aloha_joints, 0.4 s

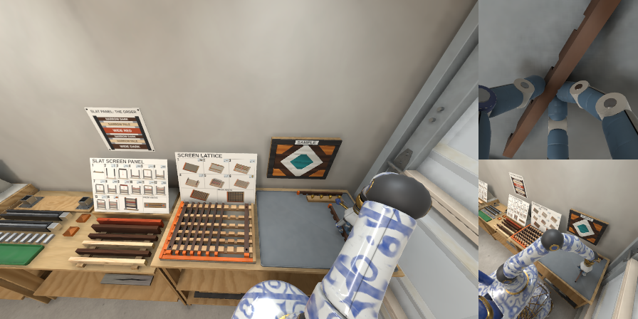R joints 39 44 -3 92 3 44 47, 450 -334 31, 0 -1 -100, 0 -100 1, 8, tips 0 -22 146, 6 3 147, -6 3 147. Torso joints 508. Base. Camera 27 154 747, 80 3 -60, 4 -100 0
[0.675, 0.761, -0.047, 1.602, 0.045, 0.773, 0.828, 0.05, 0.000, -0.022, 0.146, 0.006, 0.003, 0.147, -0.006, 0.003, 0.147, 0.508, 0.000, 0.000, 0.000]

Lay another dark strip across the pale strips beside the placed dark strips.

[0.674, 0.752, -0.048, 1.601, 0.045, 0.782, 0.828, 0.12, 0.000, 0.000, 0.135, -0.022, -0.012, 0.124, 0.022, -0.013, 0.123, 0.508, 0.000, 0.000, 0.000]
